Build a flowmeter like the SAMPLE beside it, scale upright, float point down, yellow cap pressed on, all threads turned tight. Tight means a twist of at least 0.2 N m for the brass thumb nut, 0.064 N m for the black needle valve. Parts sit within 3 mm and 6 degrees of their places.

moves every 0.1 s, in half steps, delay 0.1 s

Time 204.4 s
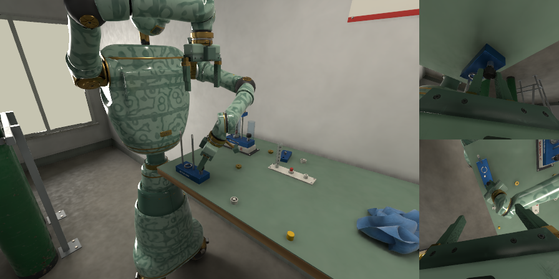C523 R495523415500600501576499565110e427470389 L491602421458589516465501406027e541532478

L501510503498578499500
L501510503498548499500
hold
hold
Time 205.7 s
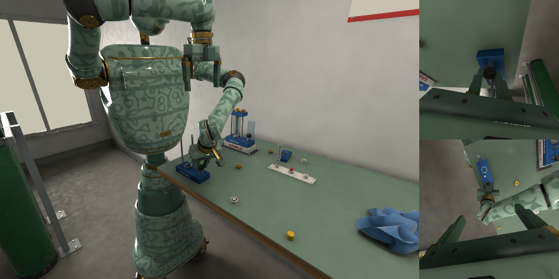C523 R495523415500600501576499565110e427470389 L492602422483589542409502459027e526524460

L501510503498494499510
L498506503498458499508
L496500502500418500500
L498494499500398500500
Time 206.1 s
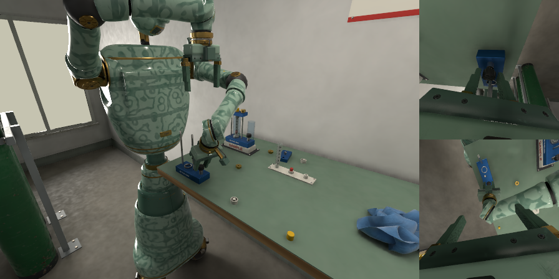C523 R495523414500600501576499565110e427470389 L491602422474590537420502440035e529525462

L498496499500396500500
L497496498500396500500
L498498496500394500500
L499500497500394500500
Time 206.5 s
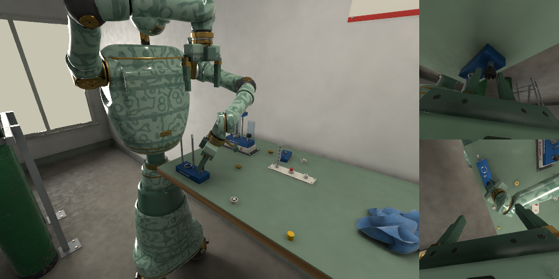C523 R495523414500600501576499565110e427470389 L491602421456590505487500401035e542532480

L501498498500402500500
L498498499502440501500
L497500501502484501488
L499504502500530500500
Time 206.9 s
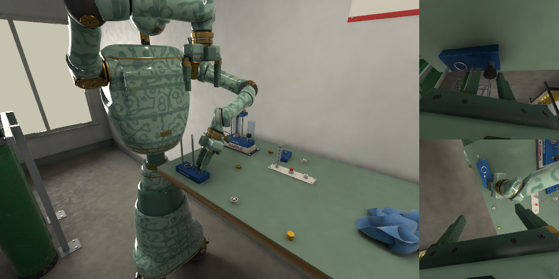C523 R495523415500600501576499565110e427470389 L491602421460590480542499409035e547537493

L501506503500562500500
L498506503500576500493
L498508503500574500500
L498506503500548500492
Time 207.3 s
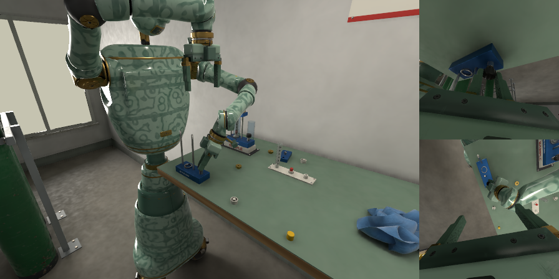C523 R495523415500600501576499565110e427470389 L491602421455589500499499400027e545534486

L499506502
hold
hold
L499506502501502498510
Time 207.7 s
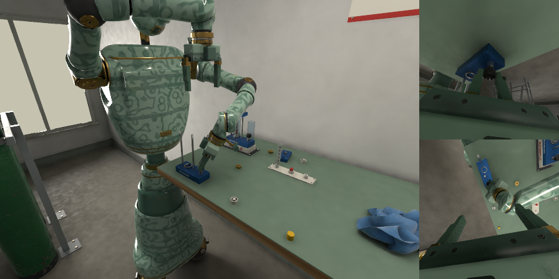C523 R495523415500600501576499565110e427470389 L491602421456589506486500401027e543533482

L499506502501502498508
hold
L500500500
L500494500
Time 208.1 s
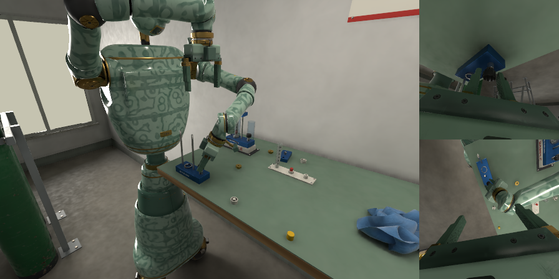C523 R495523414500600501576499565110e427470389 L491603421456590507485500401035e543533481

L500472500
L503448502
L522444507
L544450513
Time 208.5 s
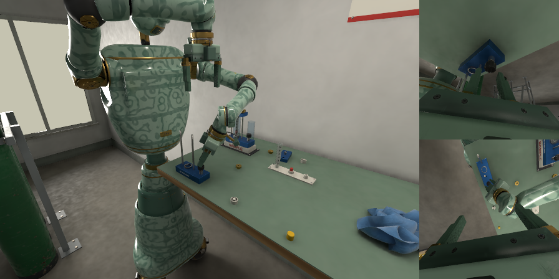C523 R495523414500600501576499565110e427470389 L492595421457590506485500401035e544530482

L572450522
L592448528
L601450532
L606456533500498500500
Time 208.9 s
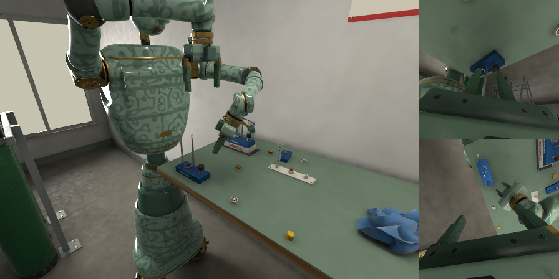C523 R495523414500600501576499565110e427470389 L509584427456590506486500401035e550522490

L611468532502484494500
L615476529505468489503
L617484530507450486500
L620492530508434484500
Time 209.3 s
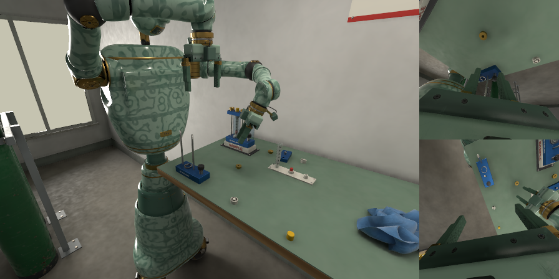C523 R495523414500600501576499565110e427470389 L534577434460592500504502400038e555515503

L620498530507426483500
L621504528503424485504
L619512527501424488500
L618518529498424492500
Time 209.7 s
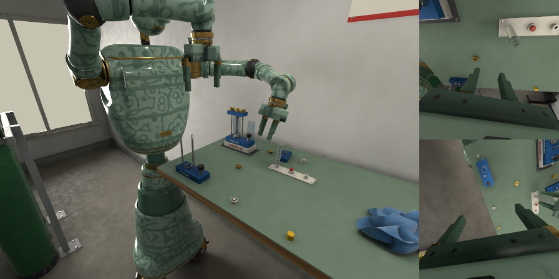C523 R495523414500600501576499565110e427470389 L562577441475596485557502418042e557514517

L616528528494424494500
L616536528491424496503
L612546527488424499500
L607556524484424502500
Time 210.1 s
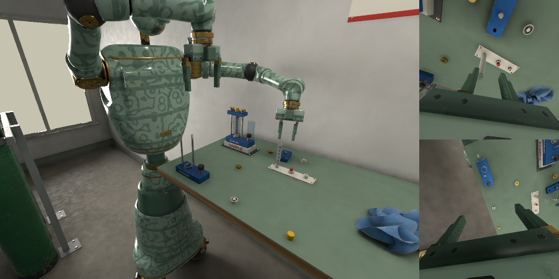C523 R495523414500600501576499565110e427470389 L588584447491595469593497464045e557518525

L598566523482430505500
L588574520482438505500
L566570516489458502500
L545558511493480500500
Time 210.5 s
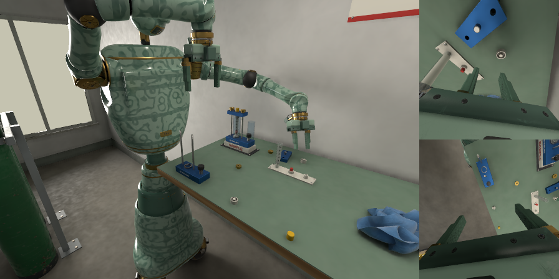C523 R495523415500600501576499565110e427470389 L608599452506590457599500513045e555527525

L522544503496492499500
L504532501
L498516499
L498504499
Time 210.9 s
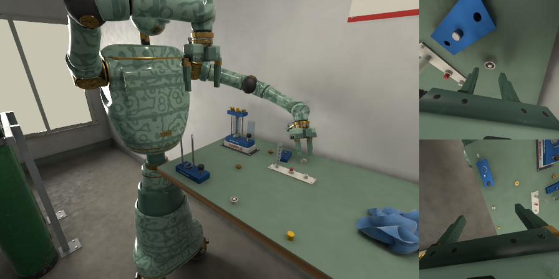C523 R495523414500600501576499565110e427470389 L613607454508589456598501519045e554534520

hold
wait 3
L498498499
L499498497
hold
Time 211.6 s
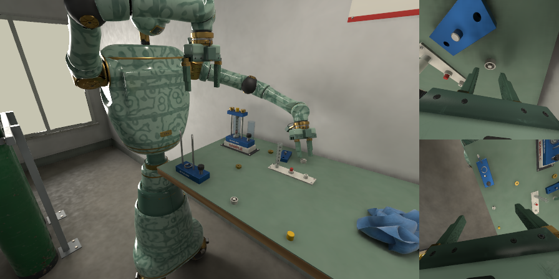C523 R495523414500600501576499565110e427470389 L613607453508589455598500519045e554534519

hold
hold
R483504479500504500500 L497518501500500500496
R466510453500508500500 L496536502500500500490
R450516430500516500500 L497526501
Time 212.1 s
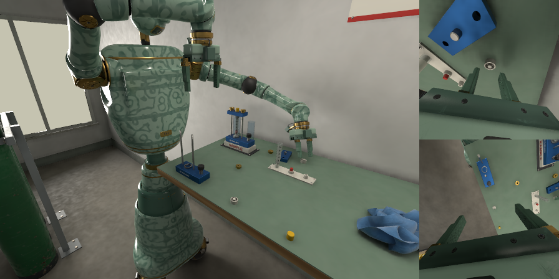C523 R494524413500600500577499564110e426470388 L613609453508589455598500518041e553535518

R440518417500522500500 L500508500501500498487
R435520410500524500500
R435520410499526502500 L499498502
R435520410499526502500 L500488500
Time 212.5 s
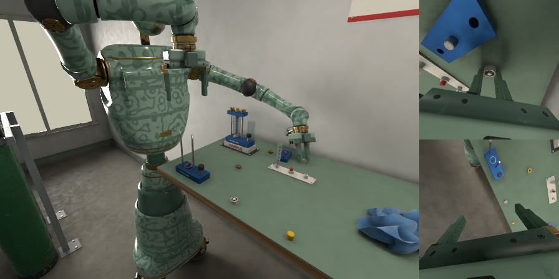C523 R481528395501600501586499552110e411473378 L612613453508589456598500518025e553537516

R436520409499524502500 L498476499500500500494
R434520408499524502500 L482462483
R433520409499524502500 L465452467
R435520410500524500500 L445442449
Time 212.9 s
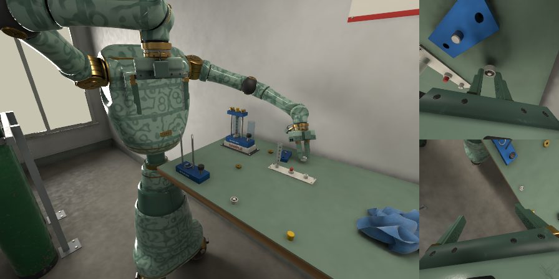C523 R467533375500600500594500534110e395477372 L611608452509589456598500519025e554534520

R437520414498524499500 L430436436499502502500
R447516428497516501500 L417442430
R461512447499506502500 L410452430
R481506471 L406462432503504499500e505472479
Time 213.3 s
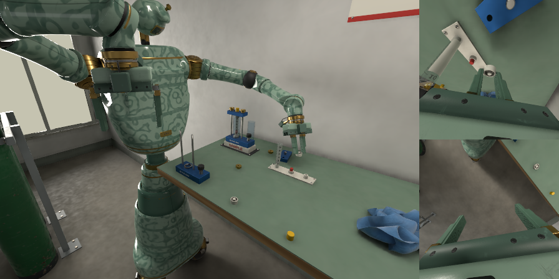C523 R453538356501600500598499519110e383482370 L596595438509589456598500518025e556527522

L404470435505512496500
R500498500 L407478442512536482500
L411486450518562469500
L419492460524574468500
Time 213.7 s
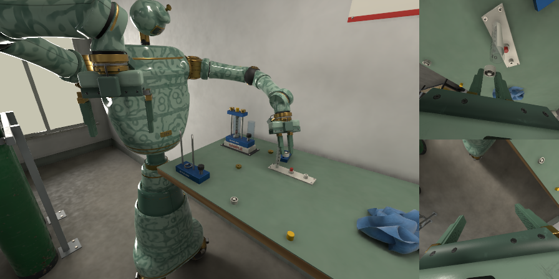C523 R451538352500600500598500518110e381483370 L576588423509591459600492505025e556522515

L426496467526576469500
L431498470526576472500e486468431
L431498473526578472500e481466427
L430498475527578475500e478472429
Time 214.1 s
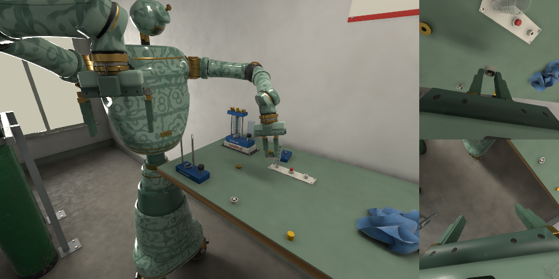C523 R451538353500600500598500518110e381483370 L559587415512595471581474447025e554516501

L426502477527578477500e471474425
L425504479529578481500
L424504480530578484500
L421506485529580488500
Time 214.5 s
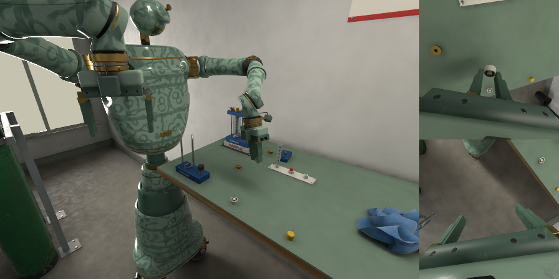C523 R451538352500600500598500518110e381482370 L543588409516598485530481407025e548509484

L420506487530580491500
L422510491531580494500
L422510494531580497500
L423508499532580500500
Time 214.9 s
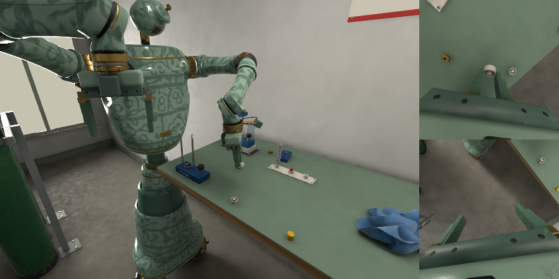C523 R451538353500600500598500518110e381483370 L526590406519598499469504405025e537507469

L425510505533580501500
L422512508533580505500
L422512515533578508500
L424512524534578511500
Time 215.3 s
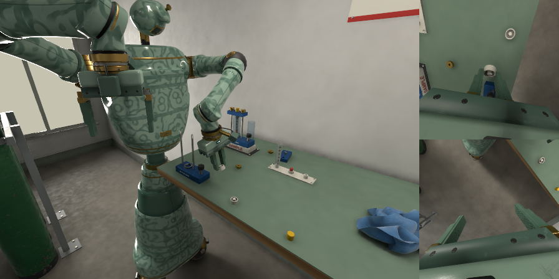C523 R451538353500600500598500518110e381483370 L508592406522597512421525444025e524506457

L425512529536578515500
L427512537537576517500
L431512545535574519500e465516484
L433512554534570521500e471524485
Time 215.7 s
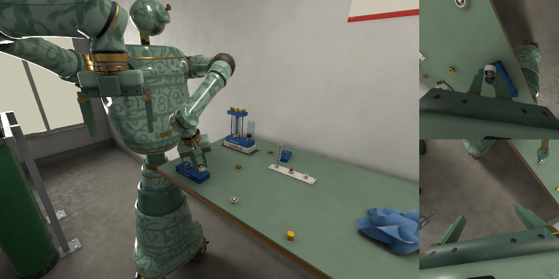C523 R451538352500600500598500518110e381483370 L492596412524594526403523505025e512508450

L434512562532562521500e481526492
L441508562523546516500e491522496
L455508556515530510500
L480510540508514506500
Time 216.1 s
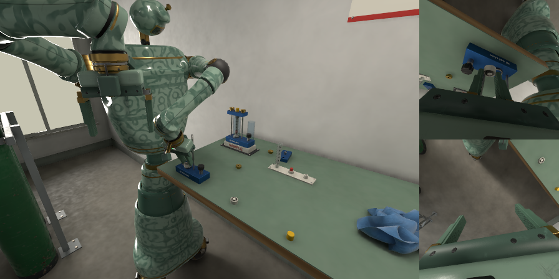C523 R451538352500600500598500518110e381483370 L477598425526590536415504552025e508513448

L502510523
L510512517
L510512517
hold
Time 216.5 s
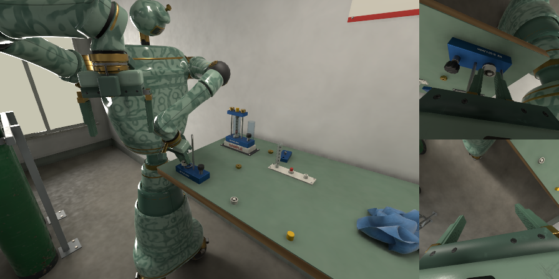C523 R451538352500600500598500518110e381483370 L476601431526589537418500557025e509514449

L501502503
L500500500
hold
hold
hold
